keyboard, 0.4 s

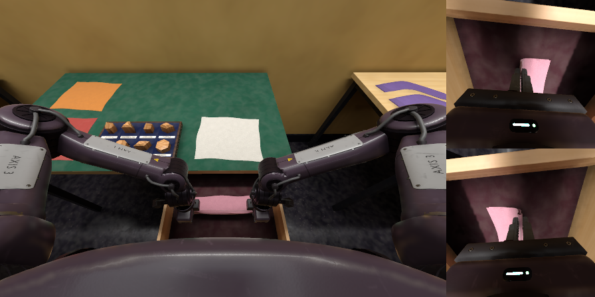R 129 666 161, 0 100 0, 1 0 -100, 8. L -129 667 159, 0 100 0, 0 0 100, 2. Base. Head 0 54. Camera 1389, 0 82 58, 100 0 0

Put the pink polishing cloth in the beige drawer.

R> d1 f17 s21 x4 L> f16 s21 x2
